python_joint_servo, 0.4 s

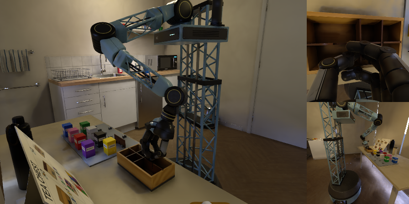R joints -9 106 51 107 45 -80 28, 408 408 60, 39 -8 -92, 26 -95 19, 0, tips 0 -7 173, 30 -15 154, 0 15 177, -30 -23 133. Torso joints 823. Base. Camera 648 1061 481, -35 -90 -25, -93 37 -2
arm.servo_j([-0.152, 1.853, 0.898, 1.873, 0.778, -1.397, 0.483])
arm.gripper.move(0.000)
arm.move_thumb(0.000, -0.007, 0.173)
arm.move_index(0.030, -0.015, 0.154)
arm.move_middle(0.000, 0.015, 0.177)
arm.move_ring(-0.030, -0.023, 0.133)
torso.move(0.823)
base.move(0.000, 0.000, 0.000)

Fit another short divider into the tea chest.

arm.servo_j([-0.152, 1.854, 0.897, 1.872, 0.775, -1.396, 0.484])
arm.gripper.move(0.006)
arm.move_thumb(0.000, -0.014, 0.177)
arm.move_middle(0.000, 0.020, 0.176)
arm.move_ring(-0.030, -0.024, 0.137)
